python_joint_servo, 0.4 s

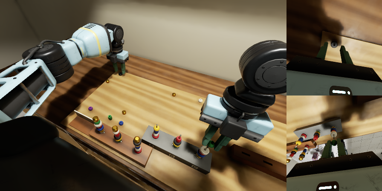R joints 124 26 -84 111 108 -97 88, 390 -66 953, -21 0 -98, -2 -100 0, 18. L joints 112 35 -82 40 83 -87 5, 669 420 840, 0 0 -100, 0 -100 0, 40. Torso joints 368. Base. Camera 199 35 1268, 61 30 -74, 45 -90 0
right.servo_j([2.156, 0.448, -1.464, 1.941, 1.888, -1.686, 1.544])
right.gripper.move(0.018)
left.servo_j([1.960, 0.607, -1.431, 0.699, 1.453, -1.524, 0.089])
left.gripper.move(0.040)
torso.move(0.368)
base.move(0.000, 0.000, 0.000)

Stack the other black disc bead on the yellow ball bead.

right.servo_j([2.134, 0.453, -1.477, 1.943, 1.862, -1.673, 1.535])
right.gripper.move(0.012)
left.servo_j([1.932, 0.596, -1.424, 0.676, 1.448, -1.497, 0.072])
base.move(0.000, 0.000, 0.001)
